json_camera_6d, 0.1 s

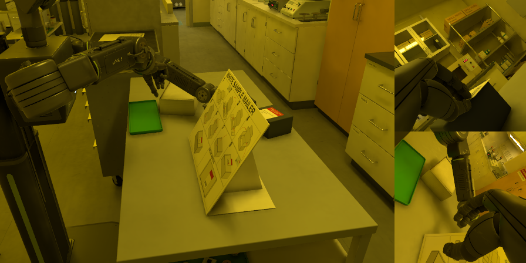R -124 -133 1022, 25 79 56, 16 -61 78, 34, tips 13 16 105, 19 63 105, 6 63 105, -8 34 55, -18 33 50. L 208 -72 1227, 69 72 4, -59 52 61, 0, tips 13 -34 103, 20 -43 104, 6 -48 106, -8 -34 53, -18 -33 47. Base. Camera 621, -2 -87 -49
{"right": {"position": [-0.124, -0.133, 1.022], "rotation": [-0.954, 0.103, 0.281, 0.164, -0.606, 0.779], "gripper": 0.034, "thumb": [0.013, 0.016, 0.105], "index": [0.019, 0.063, 0.105], "middle": [0.006, 0.063, 0.105], "ring": [-0.008, 0.034, 0.055], "little": [-0.018, 0.033, 0.050]}, "left": {"position": [0.208, -0.072, 1.227], "rotation": [-0.420, 0.450, -0.788, -0.589, 0.525, 0.614], "gripper": 0.000, "thumb": [0.013, -0.034, 0.103], "index": [0.020, -0.043, 0.104], "middle": [0.006, -0.048, 0.106], "ring": [-0.008, -0.034, 0.053], "little": [-0.018, -0.033, 0.047]}, "base": [0.000, 0.000, 0.000]}

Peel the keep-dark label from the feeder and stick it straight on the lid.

{"right": {"position": [-0.124, -0.133, 1.022], "rotation": [-0.954, 0.103, 0.280, 0.164, -0.604, 0.780], "gripper": 0.034, "thumb": [0.013, 0.016, 0.105], "index": [0.019, 0.063, 0.105], "middle": [0.006, 0.063, 0.105], "ring": [-0.008, 0.034, 0.055], "little": [-0.018, 0.033, 0.050]}, "left": {"position": [0.208, -0.070, 1.229], "rotation": [-0.420, 0.447, -0.790, -0.595, 0.522, 0.612], "gripper": 0.000, "thumb": [0.015, -0.046, 0.098], "index": [0.018, -0.038, 0.102], "middle": [0.005, -0.036, 0.100], "ring": [-0.008, -0.035, 0.051], "little": [-0.018, -0.034, 0.046]}, "base": [0.000, 0.000, 0.000]}
